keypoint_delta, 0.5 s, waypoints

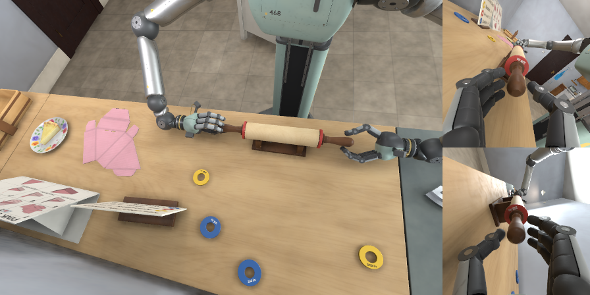R -127 726 435, 97 1 -23, -1 -100 -10, 39, tips 0 -29 145, 23 27 146, 0 27 146, -23 27 147. L 302 727 336, -97 4 23, 16 -59 79, 39, tips 0 29 145, 23 -27 146, 0 -28 146, -23 -27 147. Base. Camera 806, -15 89 43, 99 17 0

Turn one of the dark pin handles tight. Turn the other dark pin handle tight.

R500501501494480471506518526t500507500i500491500m500493500r500491500 L500500499491494468508508533t500493500i500507500m500509500r500509500 B500499500
